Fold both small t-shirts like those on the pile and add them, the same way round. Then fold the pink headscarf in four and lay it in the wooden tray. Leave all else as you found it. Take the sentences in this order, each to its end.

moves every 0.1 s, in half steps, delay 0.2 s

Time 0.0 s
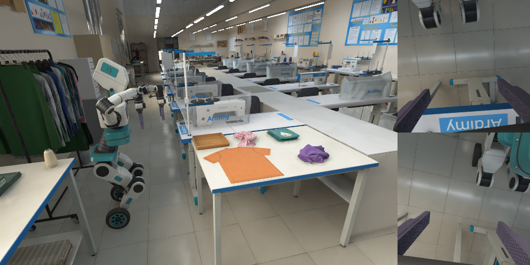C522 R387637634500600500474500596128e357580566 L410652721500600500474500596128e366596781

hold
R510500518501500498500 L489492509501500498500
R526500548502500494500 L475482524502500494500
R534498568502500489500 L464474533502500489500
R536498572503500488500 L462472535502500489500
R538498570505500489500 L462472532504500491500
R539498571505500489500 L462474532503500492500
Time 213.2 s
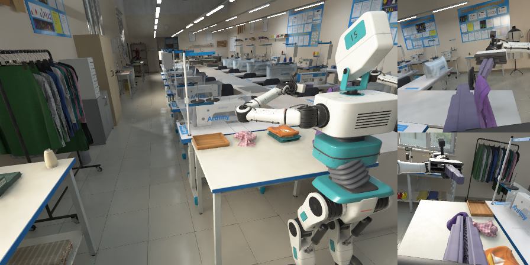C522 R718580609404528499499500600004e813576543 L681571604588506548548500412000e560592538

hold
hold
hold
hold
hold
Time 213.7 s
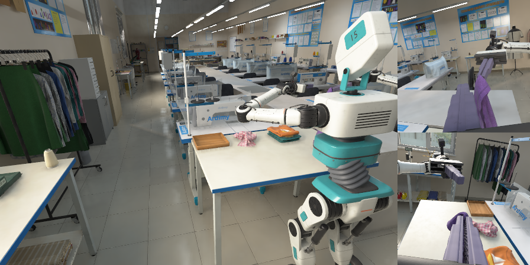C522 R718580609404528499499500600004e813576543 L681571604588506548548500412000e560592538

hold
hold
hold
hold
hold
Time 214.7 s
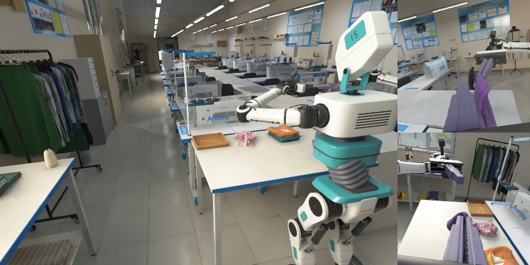C522 R718580609404528499499500600004e813576543 L681571604588506548548500412000e560592538

hold
R500490500 L493526493500502500513
R500480500 L487550487499504502526
R498476499 L484558485
R500478500 L485558483499504502538
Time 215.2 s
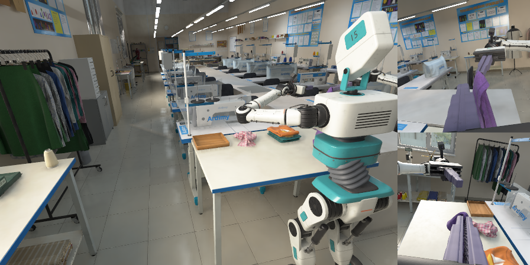C522 R718580609404528499499500600004e813576543 L681573603588507547547500412000e559594537

R500478500 L485560483499504502500
R500478500 L487558484499504502521
R500476500 L485558483499504502500
R500476500 L485558483499504502513
R500478500 L485560486499504504500
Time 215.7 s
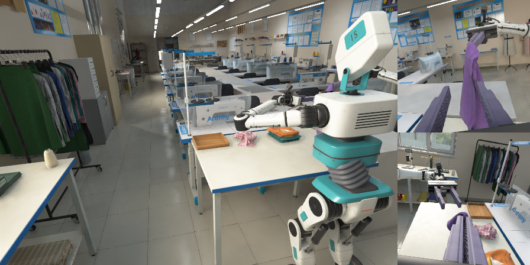C522 R718573609404528499499500600004e812574544 L676591598589508544544500410051e556602528

R500478500 L487558484499504504513
R500476500 L485558483499504502500
R500476500 L485558483499504502513
R500478500 L485560486499504502500
R500480500 L485556486499504502500
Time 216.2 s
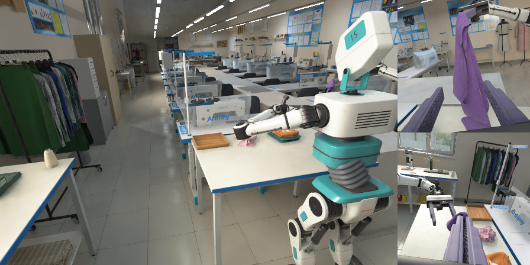C522 R718566609404528499499500600004e812572545 L672608594591511541541500409087e554611519

R500486500 L491534492
hold
hold
hold
hold
hold
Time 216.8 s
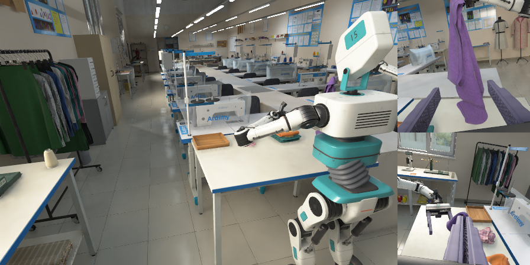C522 R718563609404528499499500600004e811570546 L669617592591512539539500408090e555617513

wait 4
L518512505500492500490
L536522511500486500480
L534520513501486498500
R500500500 L527512506501490498500
L526510498501494498500e511510517
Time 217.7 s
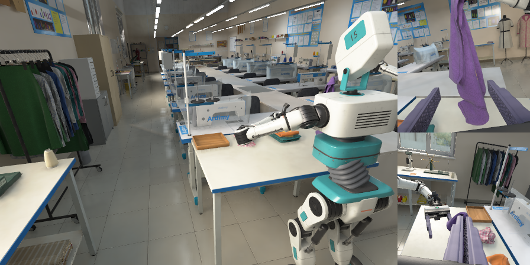C522 R718563609404528499499500600004e811571546 L673619593589512544544500410090e555616516

L525510502501494498491e524548504
L532516509501488498500e549594491
L539522514501484498490
L541522515501480496500
L538520515499482497500
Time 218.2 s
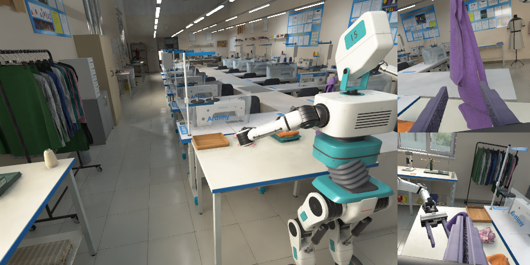C522 R718563609404528499499500600004e811570546 L682623594586509551551500414061e561624519

L522514510500488500500
hold
hold
hold
hold
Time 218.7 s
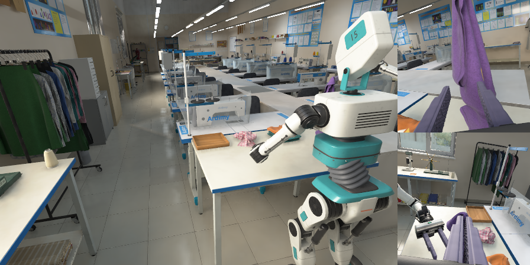C522 R718563609404528499499500600004e811570546 L689627597579508561561500421051e577645515

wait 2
R500500500500508500500 L504500505e511512498
R500500500500516500500 L505502511
R498500499500518500500 L507502512501498498500
R498498499500516500500 L506502513501498498497
R500500500500516500500 L506502513
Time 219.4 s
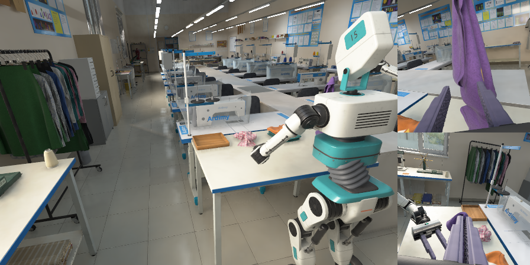C522 R718563609404528506506500600004e812572543 L690627598579508561561500421051e579646515

R500500500500518500500 L508502513
R500500500500518500500 L508502513500498500500
R500498500500518500500 L507502512
R500500500500518500500 L506502513
R500500500500518500500 L506502513
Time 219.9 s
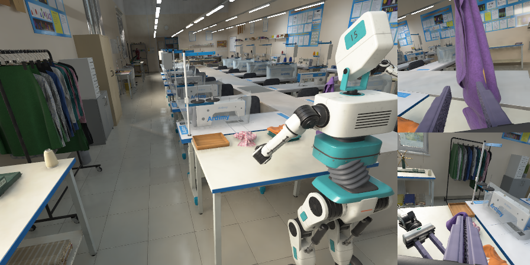C522 R717563609406528520521500598004e815577537 L692628602578507562562500422048e582647517

R500500500500516500500 L507502512500498500497
R500498500502516501500 L507502512
R500498500502518501500 L506502513
R501500498500518500500 L506502513
R501500498500518500500 L507502512500498500500
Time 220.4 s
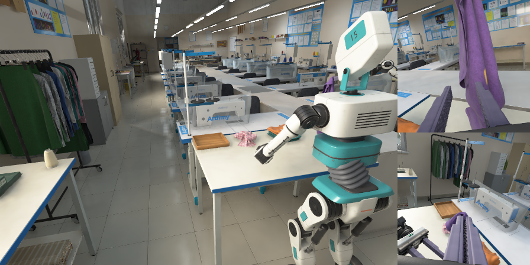C522 R717563609411528537539499592004e817581533 L694628606577507563563499422045e585649519

R502500501500518500500 L507504512
R502500501500516500500 L507504512
R500500500499516502500 L505502511
R501498498 L503500507
hold
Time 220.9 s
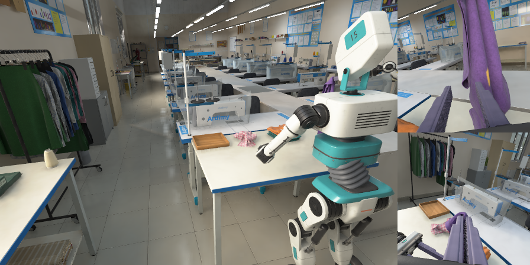C522 R718563609418528550552499585004e818584530 L695629609577507563564500423045e588649521

hold
hold
hold
hold
hold
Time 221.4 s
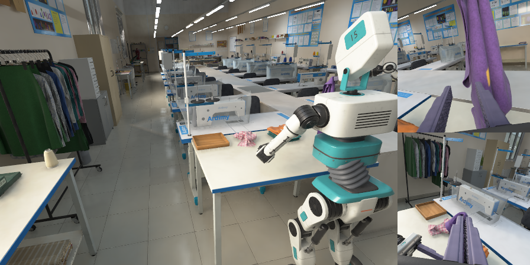C522 R718563609420528554556500583004e818585530 L696629609577507564564500423045e588649522

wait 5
R500500500500502500500
hold
hold
hold
hold
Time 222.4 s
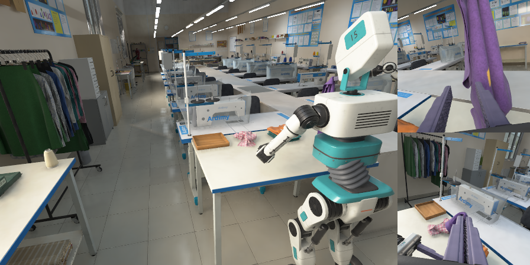C522 R718563609421528554556500583004e818585530 L696629609577507564564499423045e588649522

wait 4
L511502509
L518502519
L522502522
L522502522
L520502520
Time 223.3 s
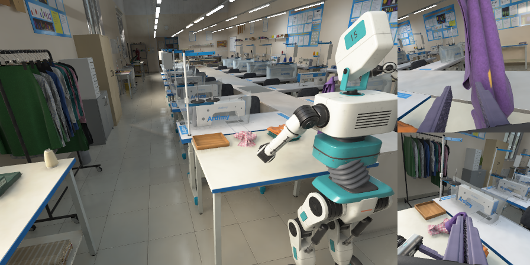C522 R718563609421528554556500583004e818585530 L698629612577507564564500423045e590649524

L520500520
L523500520
L523500520
L523500520
L522500517
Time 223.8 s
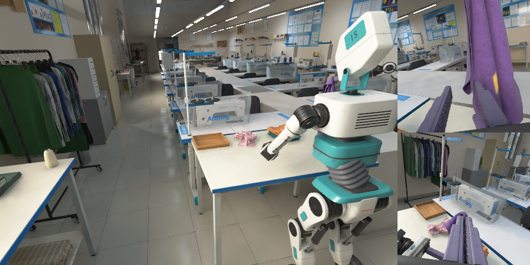C522 R718563609421528554556500583004e818585530 L704630617577507563564499423045e597649529

L522500517
L522500517
L514500512
hold
hold
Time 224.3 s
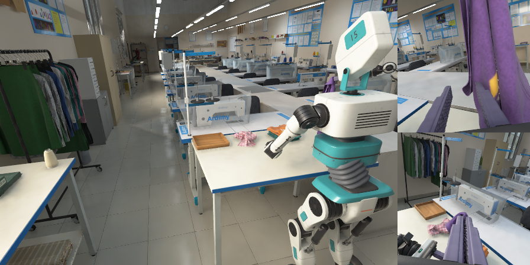C522 R718563609421528554556500583004e818585530 L710630623577507563564500423045e603649534

hold
hold
hold
hold
hold
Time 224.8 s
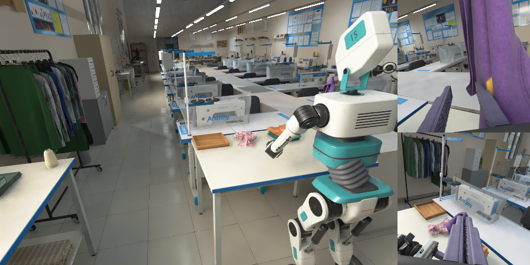C522 R718563609421528554556500583004e818585530 L711630623577507563564500423045e604649534

hold
hold
hold
hold
hold
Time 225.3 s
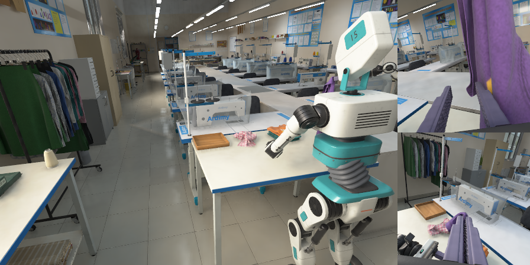C522 R718563609421528554556500583004e818585530 L711630623577507564564500423045e604649534

hold
hold
hold
hold
hold
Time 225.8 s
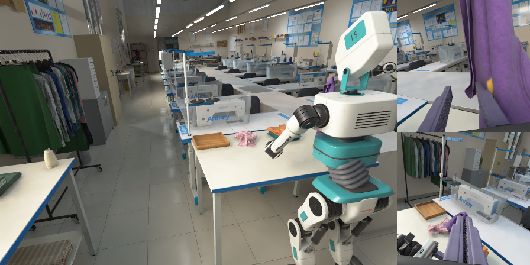C522 R718563609421528554556500583004e818585530 L711630623577507564564500423045e604649534

hold
hold
hold
hold
R499500502500490500500
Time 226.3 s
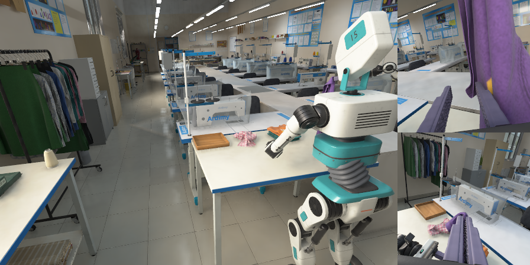C522 R718563609421528554556500583004e818585530 L711630623577507564564500423045e604649534

R499500502500480500500
R499500502500478500500 L499502502
R500500500500480500500
R498500499500480500500
R498500499500478500500 L499500502
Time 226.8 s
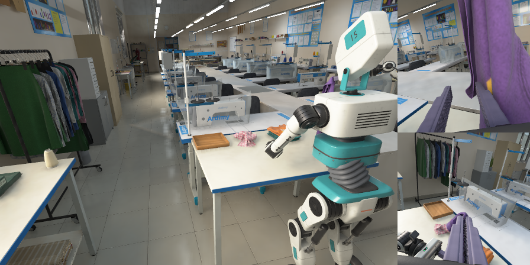C522 R717563609415528545547500589004e818583531 L711630623577507564564499423045e604649534

R499500502500478500500
R499500502500478500500
R500500500500478500500e493474514
R501500498502480501500 L497500501
R501498498502480501500 L497502501
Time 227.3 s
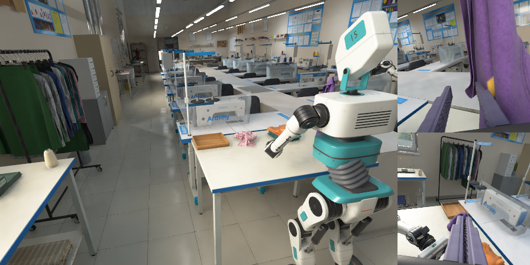C522 R717563609408528526527500596004e816579536 L710630623577507564564499423045e604649535

R500502500500478500500
R499500502500478500500
R500500500498478499500
R501500498500480500500 L499500502
R501500498500480500500
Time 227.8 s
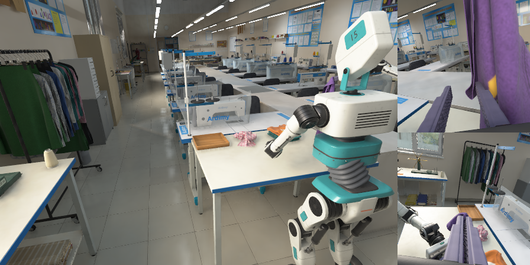C522 R717563609404527507507500600004e813572542 L710630624577507564564500423045e603648534

hold
R499500502500496500500
hold
hold
hold
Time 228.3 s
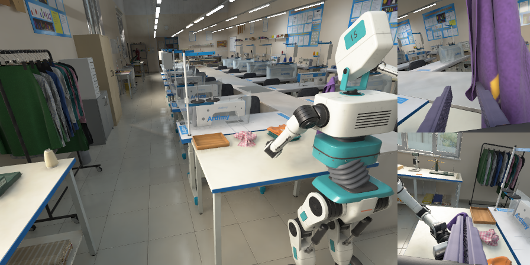C522 R718563609404527494493500600004e810568548 L710630624577507564564499423045e603648535

hold
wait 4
R500500500500492500500
R498500499500482500500 L502502501
R498502499500478500500
R498500499500478500500 L501502503
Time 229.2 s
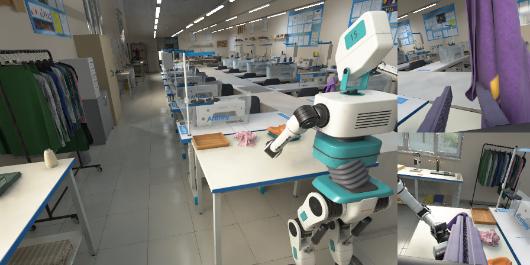C522 R718563609404527491491500600004e809568549 L710630624577507564564500423045e603648535

R498498499500480500500
R498500499500480500500 L502500501
R498500499500478500500 L502502501
R500500500500478500500 L501502503
R500500500500480500500 L501502503e498498503
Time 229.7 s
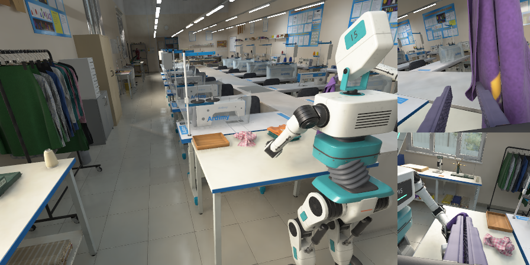C522 R717563609408527472471500596004e801564558 L710631624577507564564499423045e603648535

R500500500500480500500 Le498498503
R500500500500480500500 L502500501
R500500500500480500500 L502502501
R500500500500480500500 L501502503
R500500500500480500500
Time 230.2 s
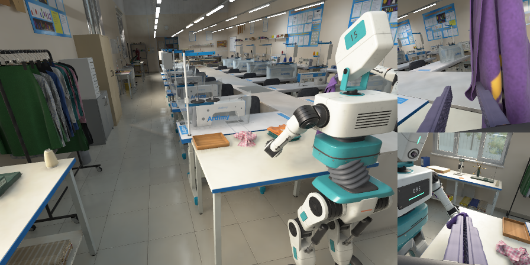C522 R718563609415528455453500588004e791562568 L710631625577507564564500423045e603648536

R500500500500488500500
R500500500500496500500
L503500499
hold
hold
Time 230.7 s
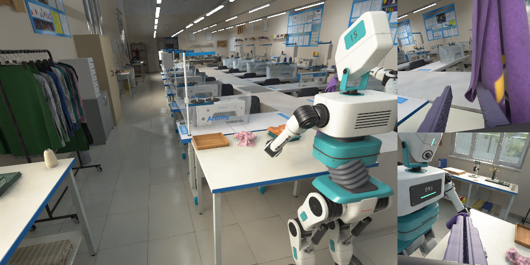C522 R718563609422528444441500581004e783562575 L710631625577507564564499423045e603648536

hold
hold
hold
hold
hold
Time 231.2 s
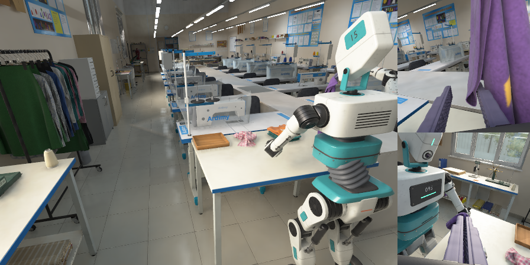C522 R718563609422528444442500581004e783562575 L711631625577507564564500423045e604648536

hold
hold
hold
hold
hold
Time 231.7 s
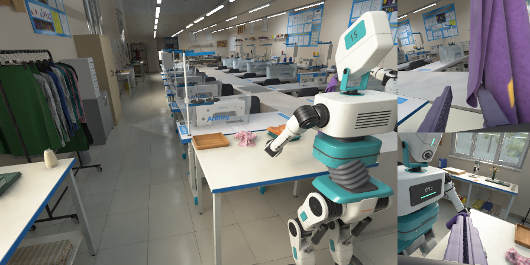C522 R718563609422528444442500581004e783562575 L711631625577507564564500423045e604648536

hold
L502500497500500500490
L506500492500500500481
L507500490
L507500493502500501472
L506500494
L504500493500500500491
L504500493
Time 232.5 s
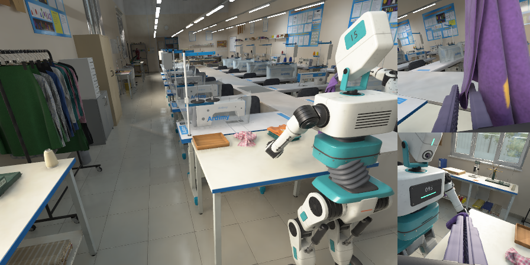C522 R718563609422528444442500581004e783562575 L712631623577507564564500423017e605649535

L503500495500500500503
hold
hold
L500500500500500500495
hold
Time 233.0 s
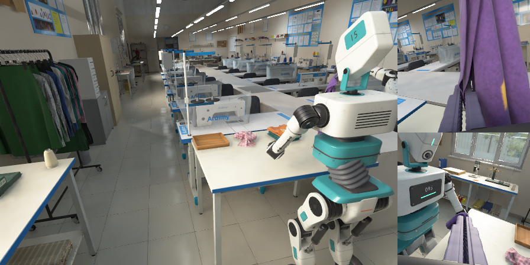C522 R718563609422528444442500581004e783562575 L713631622577507564564500423006e606650534

L503500499
hold
L500500500
hold
hold
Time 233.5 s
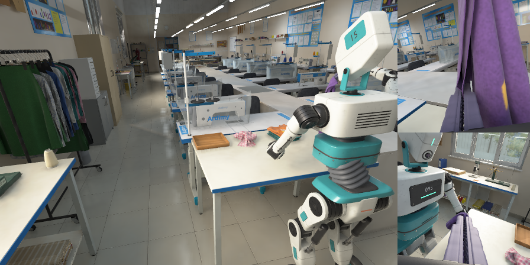C522 R718563609422528444442500581004e783562575 L713631622577507564564500423003e607650534

hold
hold
hold
hold
hold
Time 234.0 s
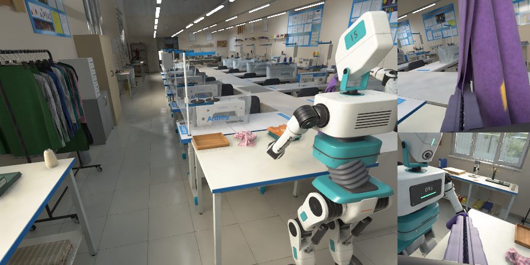C522 R718563609422528444442500581004e783562575 L713631622577507564564500423003e606650534

hold
hold
hold
hold
R498500499500502500500e506494492 L478492493499500502500
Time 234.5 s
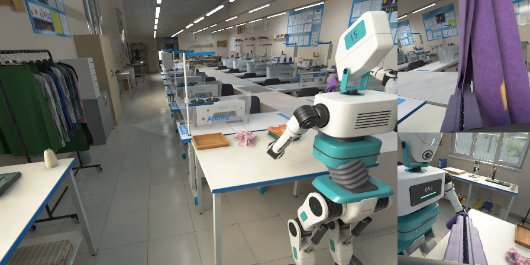C522 R718563609422528444442500581004e783562575 L713631622577507564564500423003e606650534

R497500498500506500500 L457482486495502504500
R495498497500508500500 L451478484494502506500
R494500498500508500500 L453478484496504507500
R496500499499508502500 L453478484496504507500
R494500498499508502500 L452478485496502507500
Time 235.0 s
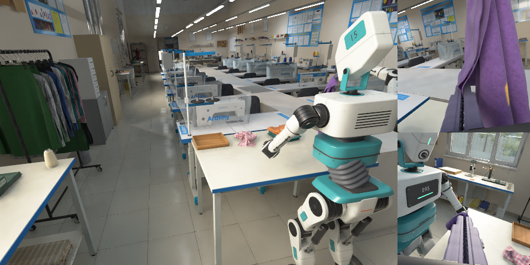C522 R717563609420528448445500584004e786561573 L705628619577511563563500422003e599648533

R494500498500508500500 L453478484496502507500
R494500498500508500500 L455476485496504507500
R494500498500508500500 L455476485494504506500
R492500497500508500500 L455474485495502504500
R492500497500508500500 L456474483497502505500
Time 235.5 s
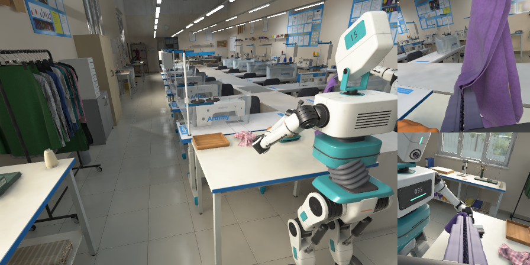C522 R715563608416527454452500588004e790561569 L691621615578519560561500421003e585640534

R492500497500508500500 L456474483496504507500
R491500499500508500500 L457474486496504507500
R491500499499508502500 L457474486496504507500
R492502497499508502500 L458472484496502507500
R492502497500508500500 L458472484496502507500
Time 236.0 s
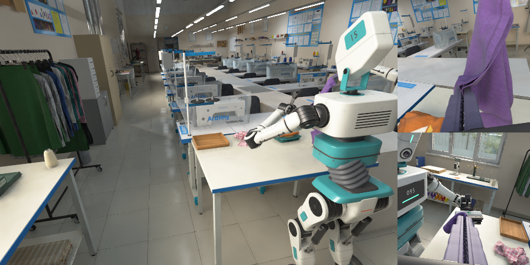C522 R713563608412527460459500591004e794562565 L679614610578526557559500419003e573630532

R492500497501508498500 L459472485494504506500e463456490
R492500497501508498500 L459472485496506507500
R492502497501508498500 L461470484494506508500
R492504497501506498500 L462470482493506510500
R489504498499506497500 L461470484495508511500
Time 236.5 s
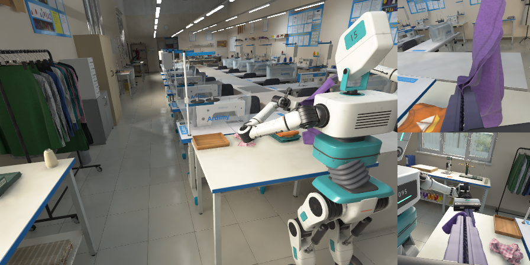C522 R711563607410528466465500594003e798562562 L668607606578532554557500418003e563619529

R488504497499506497500 L461470484496508509500
R488504497501506498500 L461468484494508508500
R489506495501506498500e508494488 L462466482493506510500
R489506495501506498500 L463466483495506511500
R488506497501506498500 L463466483496508509500
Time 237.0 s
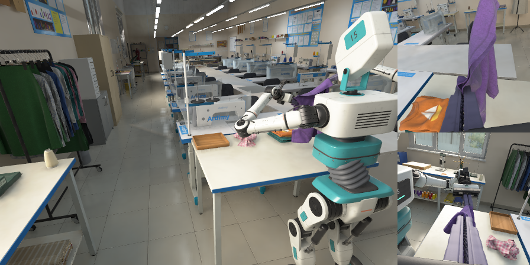C522 R708564606409530472471500596003e800563559 L657598601578542547551501414003e558610527

R488508497499506497500 L463466483494508508500
R486508496499506497500 L462464482495506511500
R486506496502508497500 L464464481495506511500
R486508496502508497500 L464462481494508508500
R484508495499506497500 L464462481494508508500
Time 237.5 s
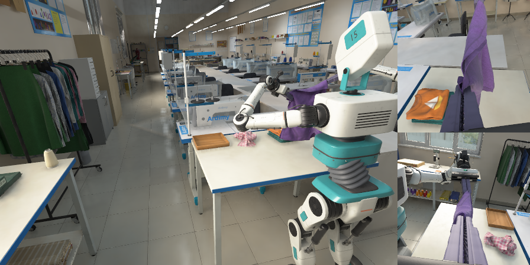C522 R704567605408532478477501597003e802562557 L646588596575553539545501411003e555601527

R483508496499506497500 L466462482495506511500
R484510495501506498500 L466462482495506511500
R486510496501506498500 L466460482493508510500
R484510495501506498500 L466460482494508508500
R484508495501506498500 L471464483496506509500
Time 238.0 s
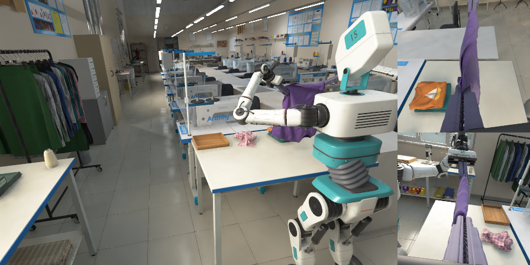C522 R699569603408535484483500599003e804563555 L636577591573561531539501408003e555593530

R491504496 L482478488
L495492497
hold
hold
hold
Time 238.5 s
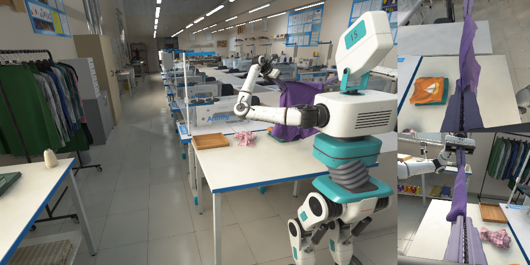C522 R697571602407536487486500599003e804563554 L631571587570566527536500407003e556586533

hold
hold
hold
hold
hold
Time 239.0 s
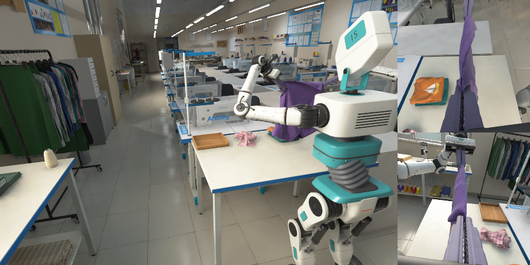C522 R697571602407536487486500599003e804563554 L631571588570566527536500407003e556586533

hold
hold
hold
hold
hold
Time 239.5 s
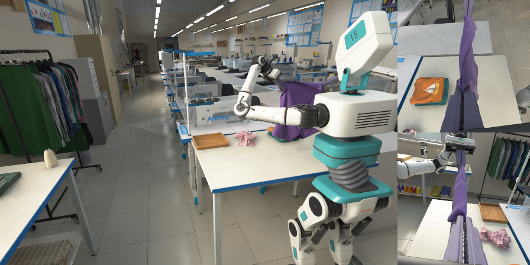C522 R697571602407536487486500599003e804563554 L631571588570566527536500407003e556586533

hold
hold
hold
hold
hold
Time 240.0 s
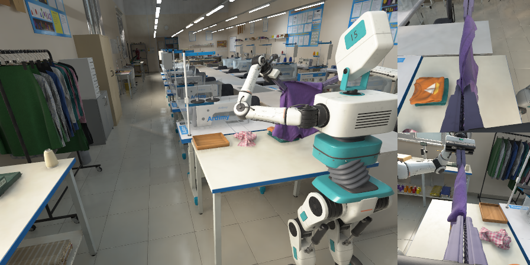C522 R697571602407536487486500599003e804563554 L631571588570566527536500407003e556586533

hold
hold
hold
hold
hold
